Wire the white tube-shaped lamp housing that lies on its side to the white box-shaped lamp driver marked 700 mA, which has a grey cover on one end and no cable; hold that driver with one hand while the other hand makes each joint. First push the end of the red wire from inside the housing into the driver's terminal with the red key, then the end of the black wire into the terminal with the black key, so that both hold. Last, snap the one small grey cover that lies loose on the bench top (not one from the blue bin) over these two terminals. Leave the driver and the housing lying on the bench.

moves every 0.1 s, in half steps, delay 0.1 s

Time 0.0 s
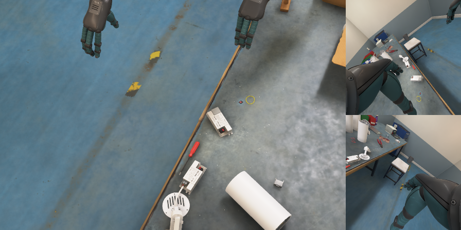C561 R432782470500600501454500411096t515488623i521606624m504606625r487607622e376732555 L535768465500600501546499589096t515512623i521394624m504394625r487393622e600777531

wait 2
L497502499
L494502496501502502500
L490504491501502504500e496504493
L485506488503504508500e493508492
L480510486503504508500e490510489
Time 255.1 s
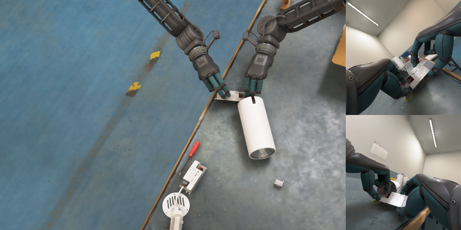C561 R520833453549563440500431428034t515522624i524571625m507571625r490543556e440774552 L540833450486584447532554578003t515467625i516439625m507456574r490460566e626750500

L498492501514482510500
L498492501514482510500
L500492500514484510500
L500494500509488508500
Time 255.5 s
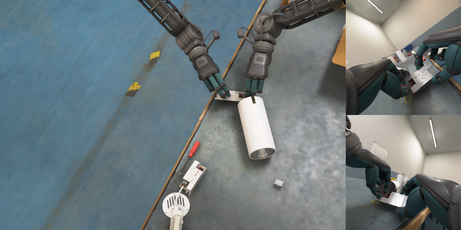C561 R520833453549563440500431428034t515522624i524571625m507571625r490543556e441774552 L540832450486588454518548586003t515467625i516439625m507456574r490460566e626750500

hold
hold
L500500500
hold
hold
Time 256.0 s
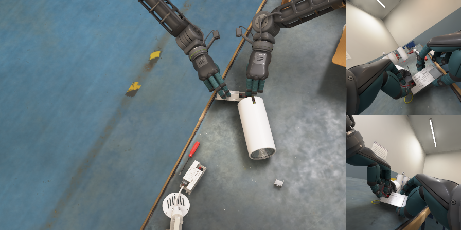C561 R520833453549563440500431428034t515522624i524571625m507571625r490543556e441774552 L540832450486588455515547587003t515467625i516439625m507456574r490460566e626750500

hold
L501502497t499495500i500504500
hold
L499500498t500495500i501504500
Lt500495500i500504500
Lt500495500i500504501
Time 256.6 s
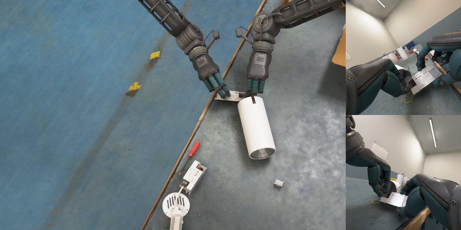C561 R520833453549563440500431428034t515522624i524571625m507571625r490543556e441774552 L540832450486588455516547587000t515462625i516443625m507456574r490460566e626750500

Lt500494500i500504500
Lt500494499i501506499
Lt500494499i501507498
Li501503499
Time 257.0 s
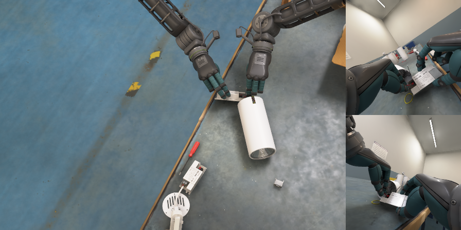C561 R520833453549563440500431428034t515522624i524571625m507571625r490543556e441774552 L540832450486588455515547587000t515458625i516445626m507456574r490460566e626751500

Lt501494498i501507498m500500498r500500499
Lm500500497r500500497
Lm500500497
Lm500500497r500500497
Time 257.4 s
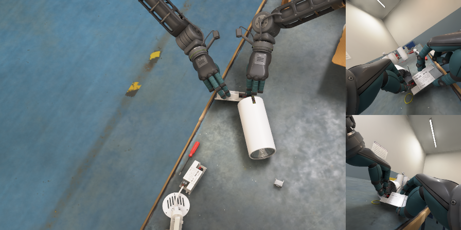C561 R520833453549563440500431428034t515522624i524571625m507571625r490543556e440774552 L540832450486588455515547587000t515458625i516446626m507456572r490460564e626750500

Lm500500497r500499498
Lr500499498
hold
Lm500500499
hold
L500502500501496504500
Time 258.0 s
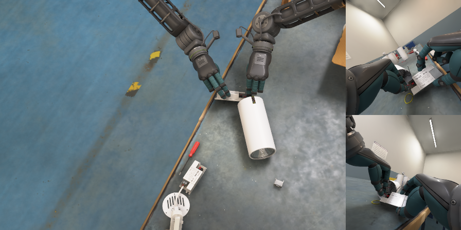C561 R520833453549563440500431428034t515522624i524571625m507571625r490543556e440774552 L540832450486588455515547587000t515458625i516446626m507456569r490459561e626750500

L503504501503488509500
L503506501505480515500
L503506501506476519500
L501508502506474519500
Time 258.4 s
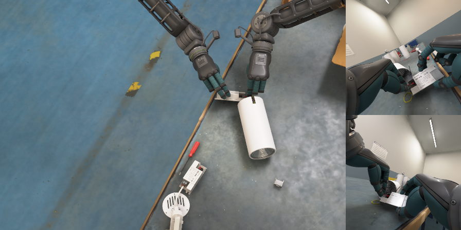C561 R520833453549563440500431428034t515522624i524571625m507571625r490543556e440774552 L540832450484588455504546589000t515458625i516447626m507456568r490459561e625753501

L501506502506474519500
L501506502506478517500
L501506502505482515500
L501504502503486509500e492508496
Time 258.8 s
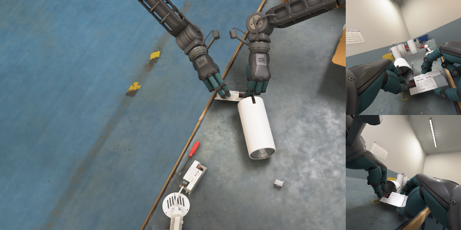C561 R520833453549563440500431428034t515522624i524571625m507571625r490543556e440774552 L540833450480588456485541590000t515458625i516447626m507456568r490459561e624755502

hold
hold
L500500500500500500500
hold
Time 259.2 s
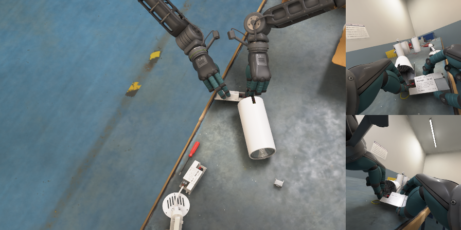C561 R520833453549563440500431428034t515522624i524571625m507571625r490543556e440774552 L540834450479588456478539589000t515458625i516447626m507456568r490459561e623756501

hold
L496500499
L492500501
L487500500
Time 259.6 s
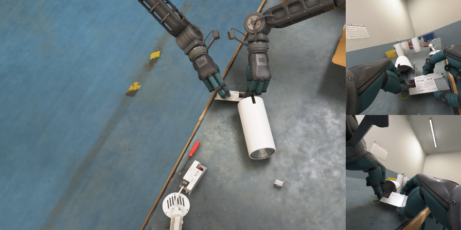C561 R520833453549563440500431428034t515522624i524571625m507571625r490543556e440774552 L540834450479587456478539589000t514458625i516447626m507456568r490459561e622757501

L484498501
L484498501
L484498501
L488500502
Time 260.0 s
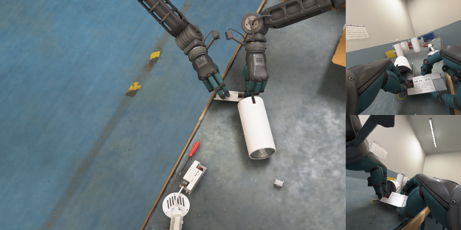C561 R520833453548563439500431428034t515522624i523571625m507571625r490543556e440774552 L538834451480588456478540589000t513457625i516445626m507456568r490459561e621758501

hold
hold
hold
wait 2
L500500500
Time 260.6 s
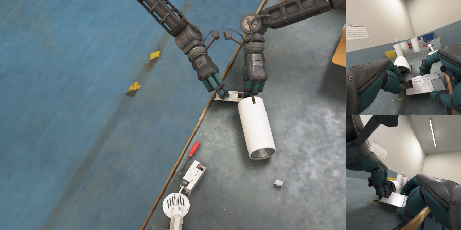C561 R519833453548563439500431428034t515522624i523571625m507571625r490543556e440774552 L537834451480587456478540589000t511457624i516445626m507456568r490459561e621758501

L504500501
L504500501
hold
Rt503528491m498488496
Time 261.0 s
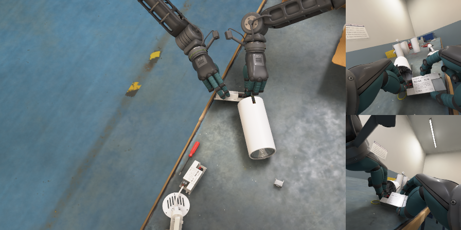C561 R520833453549563439500431428034t515522624i523571625m507571625r490543556e440774552 L538834450479587456478539589000t512457624i516446626m507456568r490459561e621758501

hold
hold
hold
L500500500t503497499i501506498
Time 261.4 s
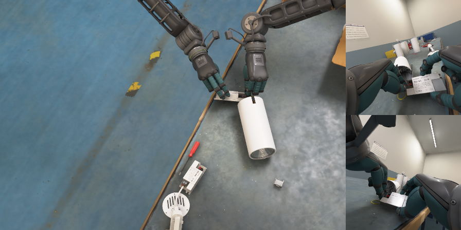C561 R520833453549563440500431428034t515522624i523571625m505571625r490543556e440774552 L538834451479587456478539589000t512457624i516446626m507456568r490459561e621758501

Rt503529491i499484495 Lt503502500i500501499m500500503r500501502
L502500499t503507500i500495499m500500505r500501504
Lt502509500i499493499m500500506r500501505
Rt504530490i499483495m500487496 Lt502510500i499493500
Rt505532490m500486496 Lt502510500i499496500
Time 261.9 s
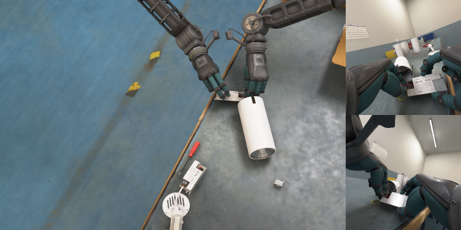C561 R520833453549563440500431428034t514522624i524571625m505571625r490543556e440774552 L539834450479587456478540589000t514461624i516442625m507456574r490460565e621757501

Lt503508500
Lt503507501
Rt505531490i498484496 L499500503499506496500
Rt505530491m500487496 L499496503496518487500t503506502
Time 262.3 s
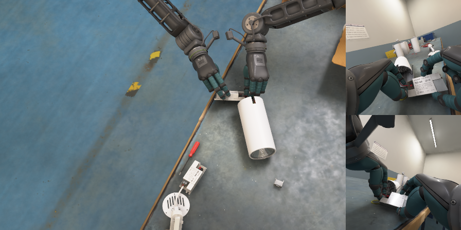C561 R520833453549563440500431428034t514522624i524571625m506571625r490543556e440774552 L539834450480587456479540589004t514467623i516439625m507456575r490460566e622757501

L500494500494526481500
Rt505528491i498485496 L501492497492530477500t503504502
Rt505527492 L501492497492530477500t503502501
L502492499492530477500t503500501
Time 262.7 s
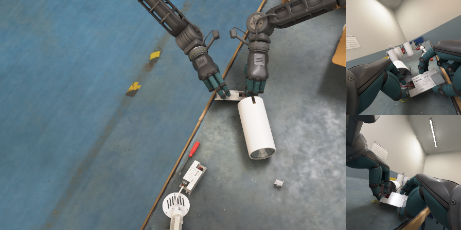C561 R520833453549563440500431428034t515522624i524571625m506571626r490543556e440774552 L539832450484588455503546589008t516471625i516439625m507456575r490460566e624753500

Rm499488496 L502494499494524483500t502498500
L502498499497512491500
Lt499497499
Lt498497499
